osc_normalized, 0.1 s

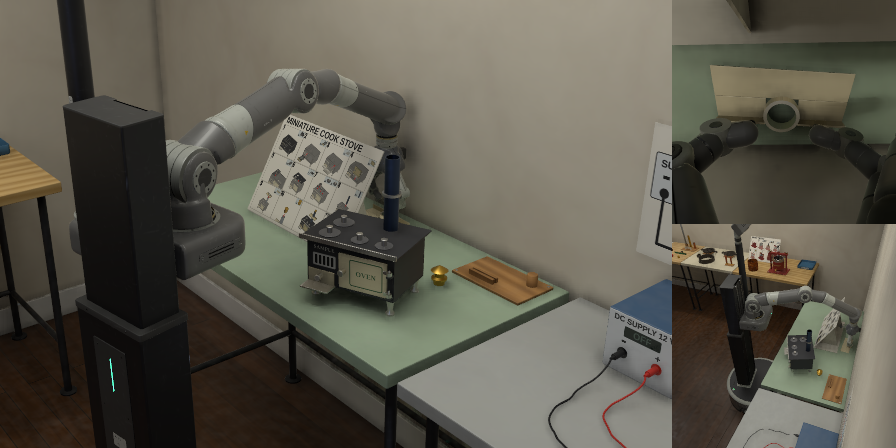R 819 58 52, 3 1 -100, 22 98 2, 49, tips 0 -37 158, 30 122 159, 0 35 161, -30 125 157. Base. Camera -1056 -1434 1057, 68 61 -41, 67 -74 0

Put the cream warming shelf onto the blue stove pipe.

[0.006, -0.001, -0.053, 0.000, 0.000, 0.000, 0.35, 0.000, 0.000, 0.000, 0.000, 0.000, 0.000, 0.000, 0.000, 0.000, 0.000, 0.000, 0.000, 0.000, 0.000, 0.000]
